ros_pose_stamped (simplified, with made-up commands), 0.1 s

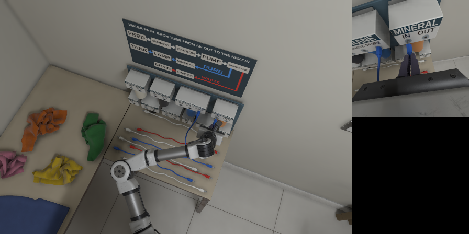R 833 -129 272, 72 -8 -69, -12 -99 0, 5. Base. Camera 302 -85 1535, 39 10 -91, 24 -97 -1
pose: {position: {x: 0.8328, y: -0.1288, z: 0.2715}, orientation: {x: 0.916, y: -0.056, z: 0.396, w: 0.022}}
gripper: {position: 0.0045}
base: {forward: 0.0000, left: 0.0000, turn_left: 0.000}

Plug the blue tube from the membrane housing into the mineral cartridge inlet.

pose: {position: {x: 0.8447, y: -0.1301, z: 0.2717}, orientation: {x: 0.916, y: -0.056, z: 0.396, w: 0.022}}
gripper: {position: 0.0002}
